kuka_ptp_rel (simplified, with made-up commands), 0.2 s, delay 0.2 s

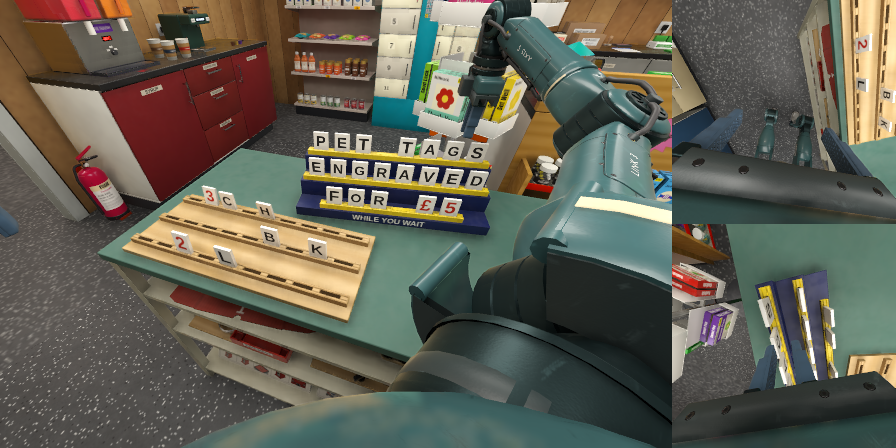R joints 120 84 -97 54 -102 108 111, 330 -709 225, 2 -3 -100, -60 80 -4, 22. L joints 125 28 -101 89 -60 97 -120, 448 106 307, 0 0 -100, 0 -100 0, 110. Torso joints 336. Base. Head -43 41. Camera 91 -57 472, 55 -51 -66, -68 -73 0

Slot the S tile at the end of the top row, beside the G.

R: PTP_REL {A1 0.44, A2 2.38, A3 1.35, A4 5.67, A5 0.52, A6 2.27, A7 3.17}
